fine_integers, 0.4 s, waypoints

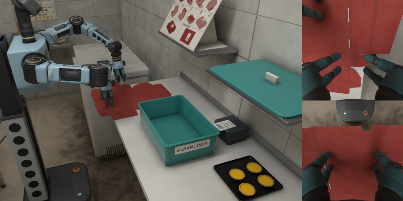R 403 -34 864, 1 0 -100, 0 100 0, 101, tips 19 -59 131, 19 59 131, -19 59 131, -19 -59 131. L 525 121 916, 6 -11 -99, 0 99 -11, 48, tips 18 32 118, 19 -33 120, -19 -34 121, -19 33 120. Base. Camera 209 -1389 1602, 29 83 -48, 94 -34 -1
40341,-3393,86436,-37,31347,18,10124,1875,-5865,13088,1857,5879,13093,-1857,5914,13140,-1857,-5883,13102,52509,12139,91563,9,30795,-1705,4826,1779,3169,11819,1857,-3278,11994,-1857,-3397,12119,-1857,3290,11955,0,0,0

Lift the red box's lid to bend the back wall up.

40196,-3400,86077,-37,31400,32,9861,1872,-5770,13186,1857,5731,13130,-1857,5918,13119,-1857,-5745,13108,59610,15049,91810,-177,29032,-5393,3816,1858,2652,11230,1857,-2473,11212,-1857,-2590,11329,-1857,2444,11225,-28,-13,-3
